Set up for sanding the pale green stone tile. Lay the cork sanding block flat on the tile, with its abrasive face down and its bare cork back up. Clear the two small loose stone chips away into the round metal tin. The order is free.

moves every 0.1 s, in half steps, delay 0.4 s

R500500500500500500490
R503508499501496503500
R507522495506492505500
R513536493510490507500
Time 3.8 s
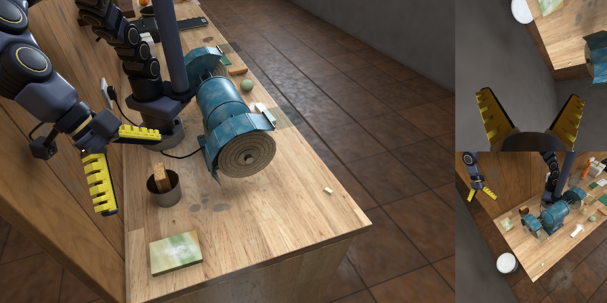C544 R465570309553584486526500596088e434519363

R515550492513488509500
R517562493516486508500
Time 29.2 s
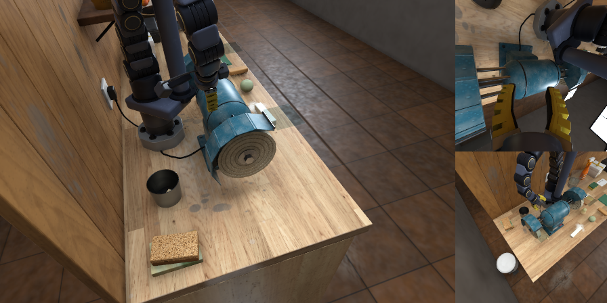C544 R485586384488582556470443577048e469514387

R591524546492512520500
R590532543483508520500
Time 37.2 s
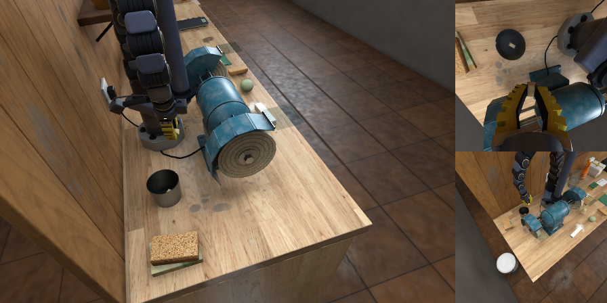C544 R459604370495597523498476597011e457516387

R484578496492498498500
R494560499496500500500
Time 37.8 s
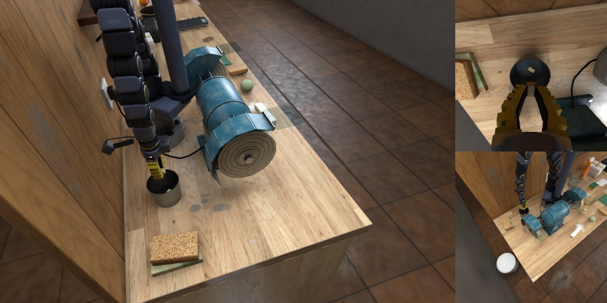C544 R447631365497600504494496600011e448533374

R499516502
R499534502
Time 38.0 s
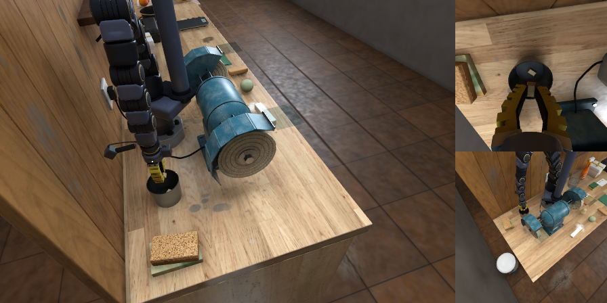C544 R446634365497600503494496600011e449536372

R499546502498498499500
R499550502
R498546504
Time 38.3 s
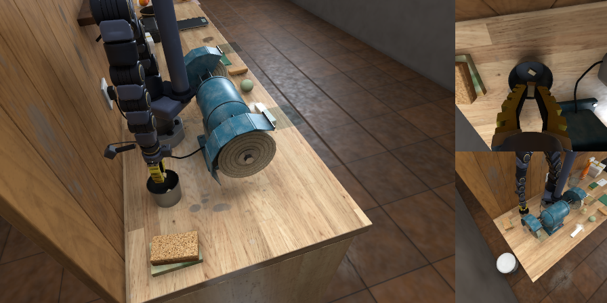C544 R446634365497600503494497600011e449536372

R500538500
R499530502
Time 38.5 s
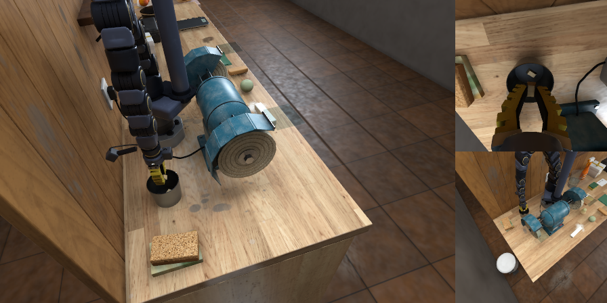C544 R446638365497600503494496600011e449539370

R500522500
R500516500
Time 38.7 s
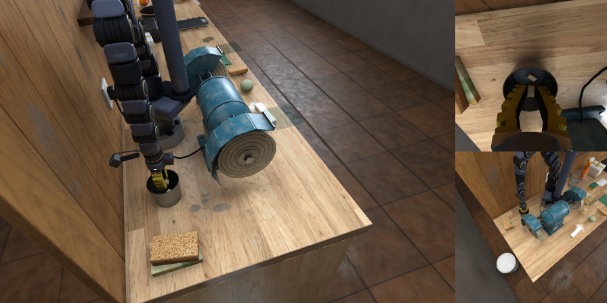C544 R446643365497600503493497600011e449545367

R500514500
hold
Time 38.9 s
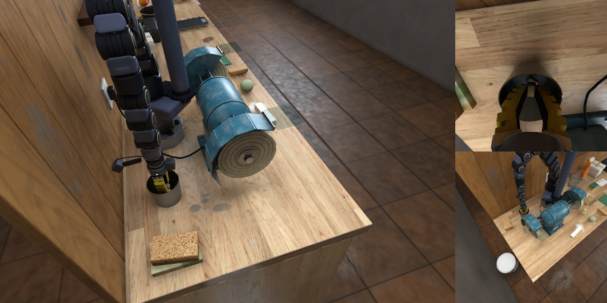C544 R446648365497600503493497600011e449549364

R499502502501500498514
hold
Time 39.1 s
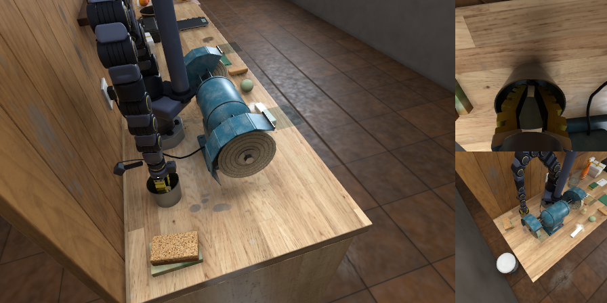C544 R446650365497600503493497600011e449552363

hold
hold
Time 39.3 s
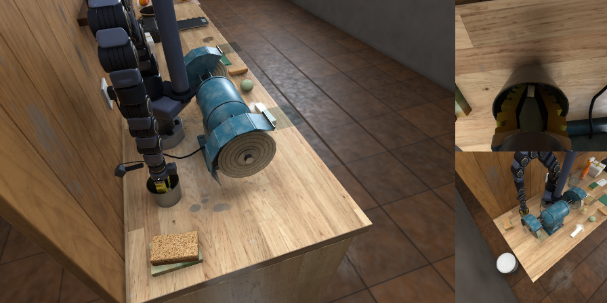C544 R446651365497600502493497600011e449553362

hold
hold
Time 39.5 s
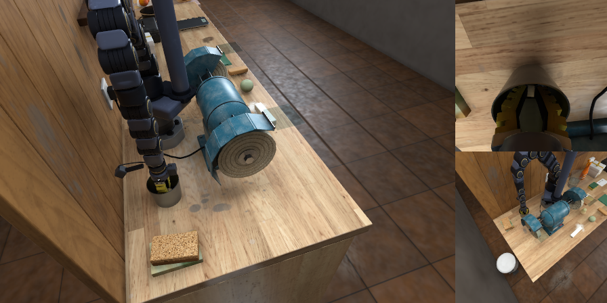C544 R446652365498600503493497600013e448553362

R500490500
R501480498
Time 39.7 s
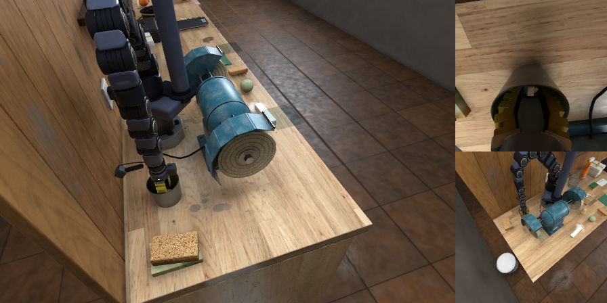C544 R446652365498600503493497600024e448553362

R501468498
R501456498
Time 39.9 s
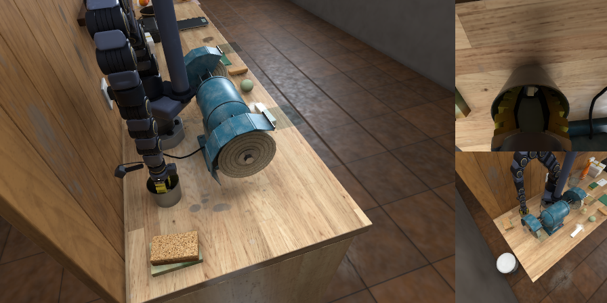C544 R446652365498600503493497600024e448553362

R502434496
R505416496
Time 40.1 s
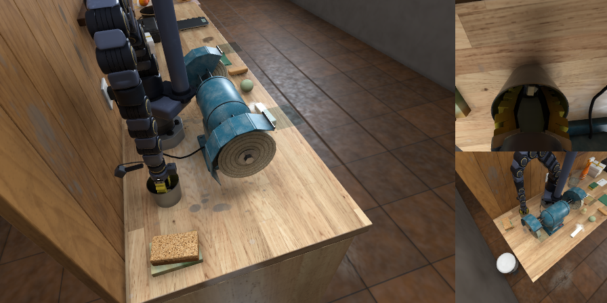C544 R446651365498600503493497600024e448553363

R515408481496502500500
R526412468489500499500e508428549
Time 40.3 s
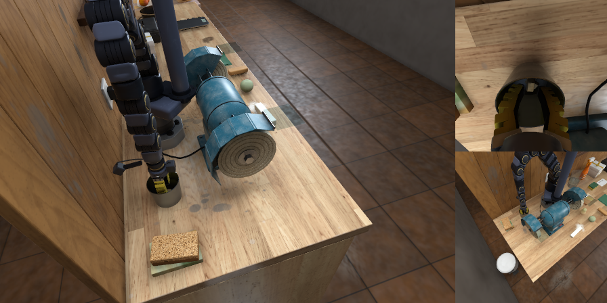C544 R446648365498600503493497600024e448549364

R531430462488500496500e508446536
R529452461488500496540e510466523
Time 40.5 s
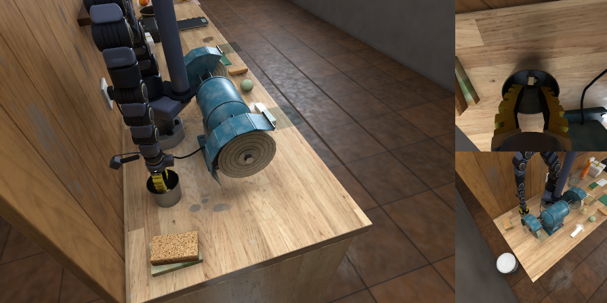C544 R446641365498600503493497600024e448543368

R518476478492500498540
R506492492498500499540
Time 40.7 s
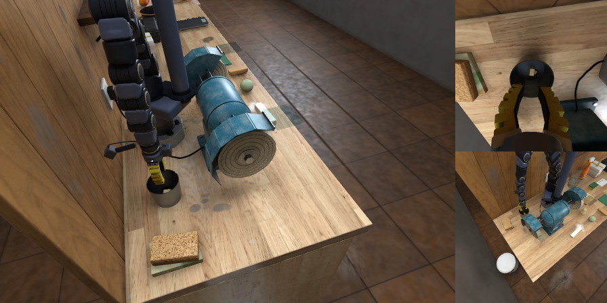C544 R448631363498600501494499600024e449533374

R501500498500500500529
hold
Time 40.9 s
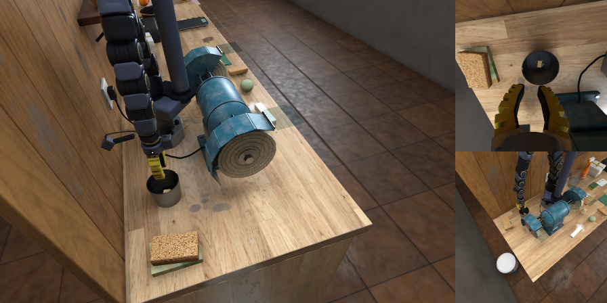C544 R450624360499600497493503600024e449527378

hold
hold
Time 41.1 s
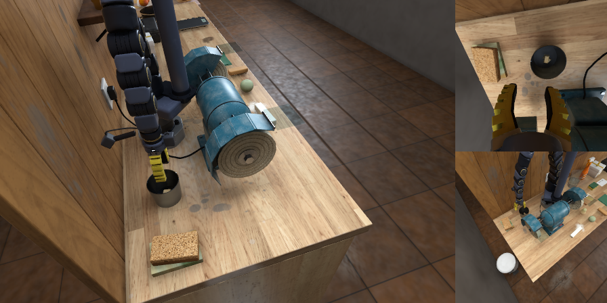C544 R453619357501600493494507600059e450525380

hold
hold
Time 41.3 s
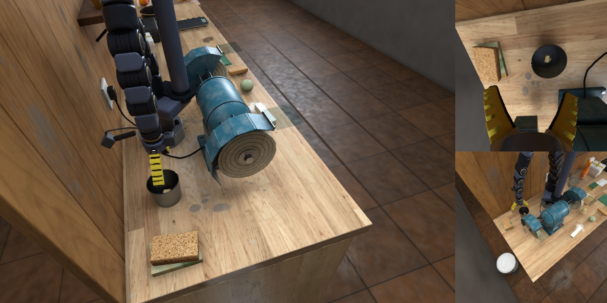C544 R453619356501600494494506600080e451525380

hold
hold
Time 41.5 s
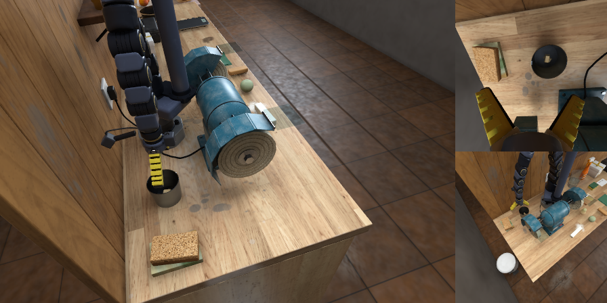C544 R453619356500600493494507600088e451525380

hold
hold
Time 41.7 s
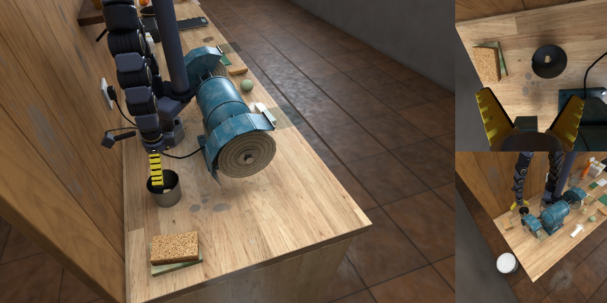C544 R453619356501600493494507600088e451525380

hold
hold
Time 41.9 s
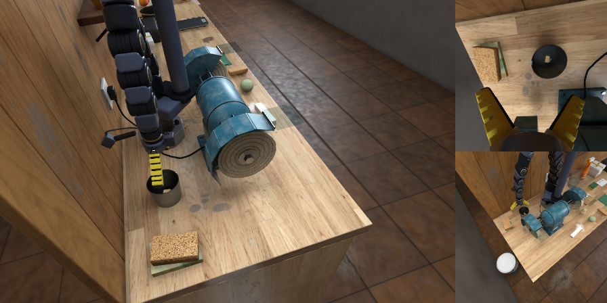C544 R453619356501600493494507600088e451525380

hold
hold
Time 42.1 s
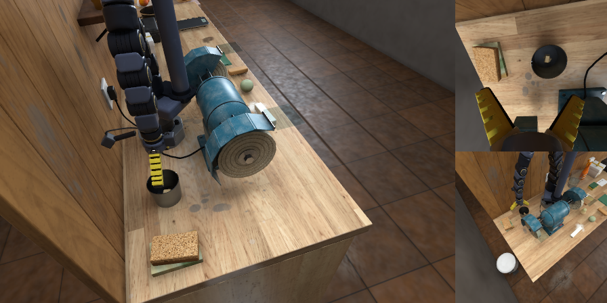C544 R453619356501600493494507600088e451525380

hold
hold
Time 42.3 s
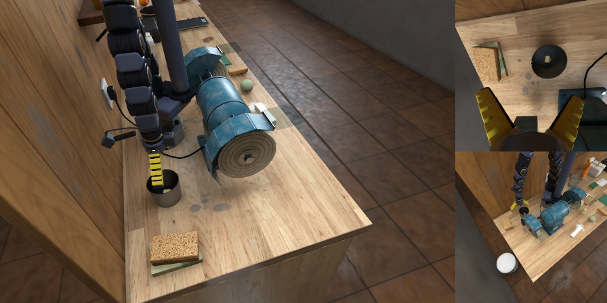C544 R453619356501600493494507600088e451525380

done
